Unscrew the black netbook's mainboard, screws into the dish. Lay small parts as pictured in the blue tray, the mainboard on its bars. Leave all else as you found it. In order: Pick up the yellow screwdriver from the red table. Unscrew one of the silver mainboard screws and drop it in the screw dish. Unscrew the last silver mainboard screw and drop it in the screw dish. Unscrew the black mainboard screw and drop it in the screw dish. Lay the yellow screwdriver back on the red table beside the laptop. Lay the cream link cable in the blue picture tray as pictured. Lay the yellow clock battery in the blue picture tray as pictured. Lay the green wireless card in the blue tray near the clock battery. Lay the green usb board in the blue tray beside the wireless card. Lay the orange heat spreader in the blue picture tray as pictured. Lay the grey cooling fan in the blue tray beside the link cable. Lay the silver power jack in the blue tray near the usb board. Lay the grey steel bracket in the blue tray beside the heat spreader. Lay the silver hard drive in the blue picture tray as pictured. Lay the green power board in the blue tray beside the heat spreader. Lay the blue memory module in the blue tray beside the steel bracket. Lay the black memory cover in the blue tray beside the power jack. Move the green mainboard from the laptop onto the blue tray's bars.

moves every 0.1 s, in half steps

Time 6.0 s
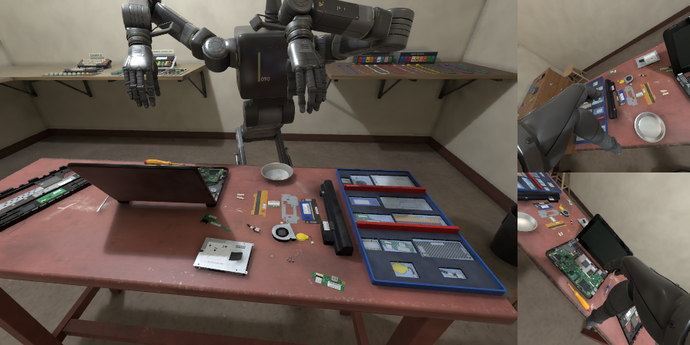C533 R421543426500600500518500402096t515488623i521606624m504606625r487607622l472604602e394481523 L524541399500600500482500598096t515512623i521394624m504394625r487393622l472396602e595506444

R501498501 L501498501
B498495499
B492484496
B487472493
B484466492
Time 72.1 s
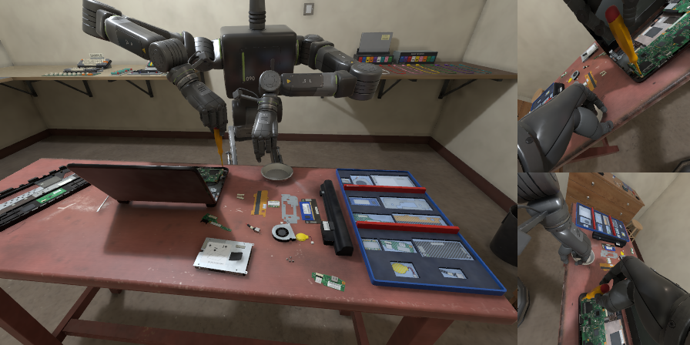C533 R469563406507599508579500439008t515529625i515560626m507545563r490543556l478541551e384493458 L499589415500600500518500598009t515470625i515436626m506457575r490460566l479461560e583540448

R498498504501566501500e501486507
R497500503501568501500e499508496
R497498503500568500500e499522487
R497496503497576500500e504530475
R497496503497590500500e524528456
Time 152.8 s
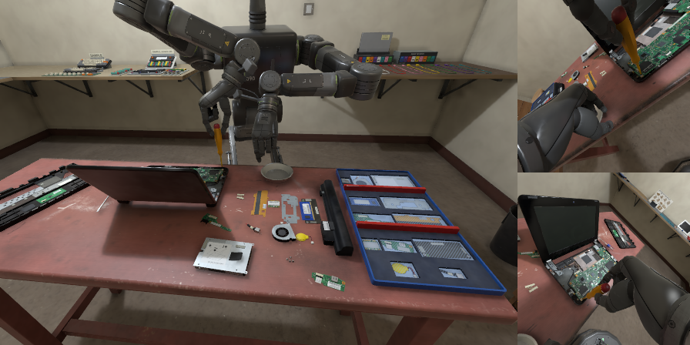C533 R468564409501599489404497472008t515530624i516560626m507545563r490543556l478541551e422487434 L499589415500600500518500598009t515470625i515436626m506457575r490460566l479461560e583540447

R499502499500456500500e473494512
R494502497500412500500
R493502498500388500500e404502541
R494502497500386500500
R497502494500384500500e379532561
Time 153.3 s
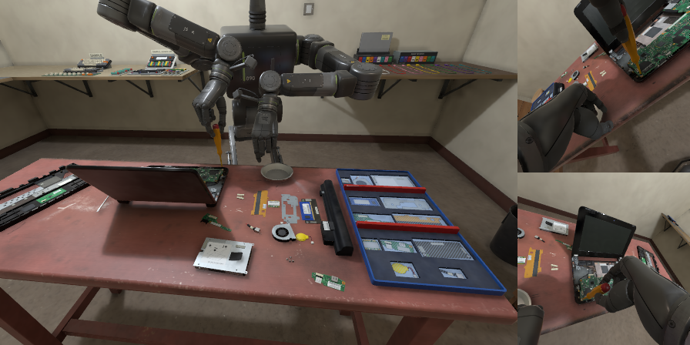C533 R468564408508599492443498418008t516530624i516560626m507545563r490543556l478541551e406488442 L499589415500600500518500598009t515470625i515436626m506457575r490460566l479461560e583540448

R499502496500384500500
R500502497500390500500e397548569
R502502496499398499500
R503502497499410499500
R503502497500420500500e468520530
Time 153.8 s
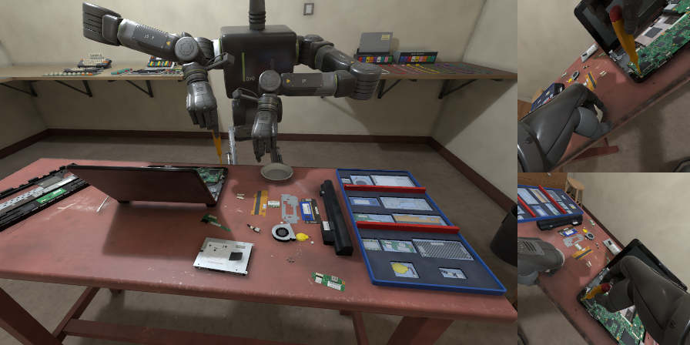C533 R468564407511599501530498405008t516530624i516560626m507545563r490543556l478541551e383498457 L499589415500600500518500598009t515470625i515436626m506457575r490460566l479461560e583540447

R503502497500426500500
R503502497499430499500e483530508
R504502499500430497500e486554494
R504502499501428499500e495556483
R504502499500424500500e505560473 Le499502499
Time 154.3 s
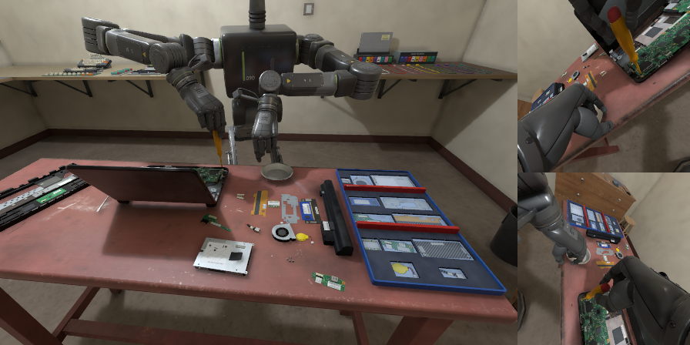C533 R469564406508599508581498441008t516530624i516560626m507545563r490543556l478541551e380506457 L499589415500600500518500598009t515470625i515436626m506457575r490460566l479461560e583540448

R507502502500416500500e520562460
R508502503501406499500
R507502504501394499500
R508502506500390497500
R508502506501384499500
